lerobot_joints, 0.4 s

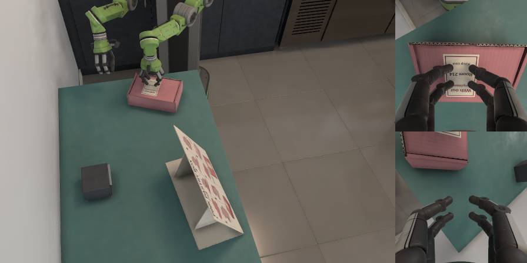R joints 10 -11 79 46 51 -109 30, 618 -224 150, 44 20 -88, 90 -7 43, 29, tips 18 -23 146, 18 23 147, -18 23 146, -18 -24 146. L joints -22 28 43 35 49 -134 -21, 599 -7 102, 1 0 -100, 4 100 0, 28, tips 18 21 147, 18 -23 147, -18 -22 147, -18 22 147. Torso joints 667. Base. Camera 1854 357 1428, -60 -6 -80, -15 99 4
{"right_j1.pos": 10.1, "right_j2.pos": -11.0, "right_j3.pos": 79.4, "right_j4.pos": 45.7, "right_j5.pos": 50.9, "right_j6.pos": -108.9, "right_j7.pos": 29.8, "right_grip.pos": 23, "right_thumb_x.pos": 18.4, "right_thumb_y.pos": -22.8, "right_thumb_z.pos": 146.4, "right_index_x.pos": 18.4, "right_index_y.pos": 22.7, "right_index_z.pos": 146.6, "right_middle_x.pos": -18.4, "right_middle_y.pos": 23.2, "right_middle_z.pos": 146.4, "right_ring_x.pos": -18.4, "right_ring_y.pos": -23.6, "right_ring_z.pos": 146.3, "left_j1.pos": -21.7, "left_j2.pos": 28.2, "left_j3.pos": 43.3, "left_j4.pos": 34.6, "left_j5.pos": 49.4, "left_j6.pos": -133.9, "left_j7.pos": -21.3, "left_grip.pos": 22, "left_thumb_x.pos": 18.3, "left_thumb_y.pos": 21.3, "left_thumb_z.pos": 146.7, "left_index_x.pos": 18.4, "left_index_y.pos": -22.8, "left_index_z.pos": 146.6, "left_middle_x.pos": -18.4, "left_middle_y.pos": -22.1, "left_middle_z.pos": 147.2, "left_ring_x.pos": -18.4, "left_ring_y.pos": 21.8, "left_ring_z.pos": 146.9, "t1.pos": 667.1, "forward.pos": 0.0, "left.pos": 0.0, "turn_left.pos": 0.0}

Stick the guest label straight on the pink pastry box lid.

{"right_j1.pos": 10.1, "right_j2.pos": -11.0, "right_j3.pos": 79.4, "right_j4.pos": 45.7, "right_j5.pos": 50.9, "right_j6.pos": -108.9, "right_j7.pos": 29.8, "right_grip.pos": 24, "right_thumb_x.pos": 18.7, "right_thumb_y.pos": -22.6, "right_thumb_z.pos": 147.0, "right_index_x.pos": 18.4, "right_index_y.pos": 22.7, "right_index_z.pos": 146.9, "right_middle_x.pos": -18.4, "right_middle_y.pos": 23.0, "right_middle_z.pos": 146.3, "right_ring_x.pos": -18.4, "right_ring_y.pos": -23.3, "right_ring_z.pos": 146.3, "left_j1.pos": -21.3, "left_j2.pos": 32.5, "left_j3.pos": 39.5, "left_j4.pos": 32.9, "left_j5.pos": 47.9, "left_j6.pos": -131.6, "left_j7.pos": -23.2, "left_grip.pos": 10, "left_thumb_x.pos": 18.3, "left_thumb_y.pos": 14.4, "left_thumb_z.pos": 145.7, "left_index_x.pos": 18.4, "left_index_y.pos": -15.0, "left_index_z.pos": 145.6, "left_middle_x.pos": -18.4, "left_middle_y.pos": -12.0, "left_middle_z.pos": 146.3, "left_ring_x.pos": -18.4, "left_ring_y.pos": 13.9, "left_ring_z.pos": 145.9, "t1.pos": 667.2, "forward.pos": 0.0, "left.pos": 0.0, "turn_left.pos": 0.0}
